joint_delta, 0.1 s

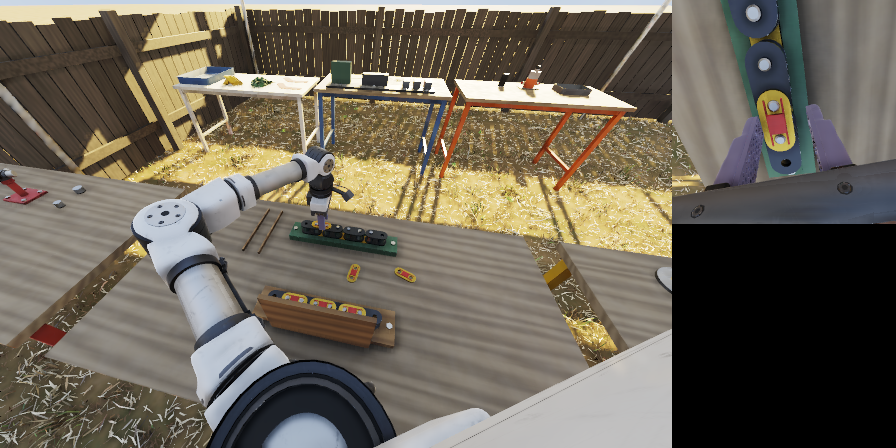R joints -30 97 95 92 83 84 55, 772 -150 94, 1 -1 -100, -90 44 -1, 40. Torso joints 674. Base. Camera 247 -25 618, 67 -22 -71, -31 -95 0

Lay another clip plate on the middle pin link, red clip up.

R490517496557491495319510 B500500500
